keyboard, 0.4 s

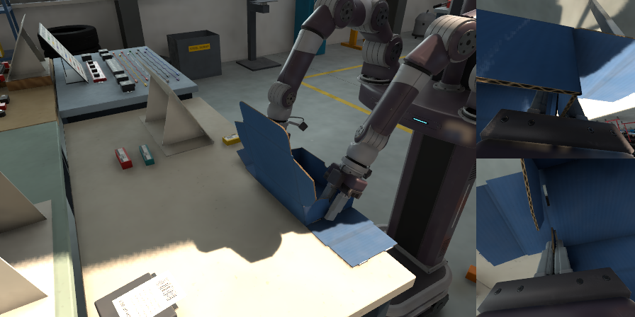R 77 552 877, -16 98 -8, 46 0 -89, 6. L 212 579 677, -47 85 -23, 45 0 -89, 28. Base. Camera 1404, -2 52 86, 100 3 0

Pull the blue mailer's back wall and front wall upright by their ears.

R> d7 f7 w5 k4 j9 x6
